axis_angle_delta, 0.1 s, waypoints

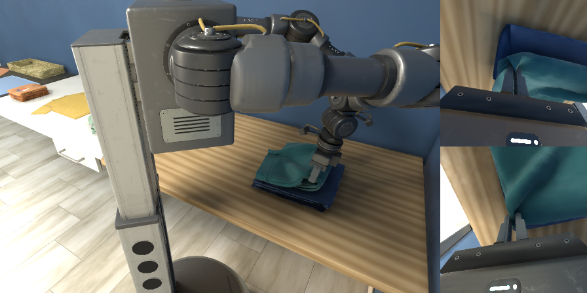R 431 -45 920, -12 11 -99, 69 73 0, 10. L 585 119 920, -12 11 -99, -69 -72 0, 4. Base. Camera 7 -649 1460, 17 83 -53, 98 -20 -1

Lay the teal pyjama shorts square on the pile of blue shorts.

right position: 1.8 -1.7 -2.2; rotation: 0.87 0.49 -0.01 0.6; gripper: 0.7
left position: 1.8 -1.6 -2.2; rotation: 0.99 0.17 -0.01 0.9; gripper: 0.4
base: 0.0 0.0 0.0
